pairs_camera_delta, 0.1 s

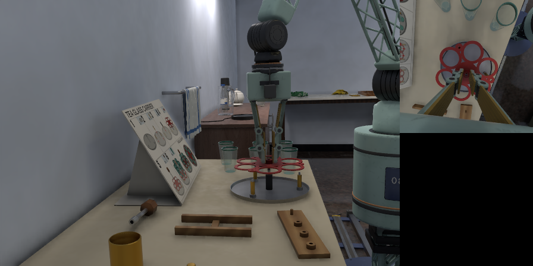R 202 63 1118, 4 99 16, 100 -3 -7, 20. Camera 358, -4 -99 -16

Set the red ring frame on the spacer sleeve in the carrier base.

position x=+1 y=+14 z=+2 rotation rx=-0.1 ry=+0.0 rz=+0.1 grip=-19
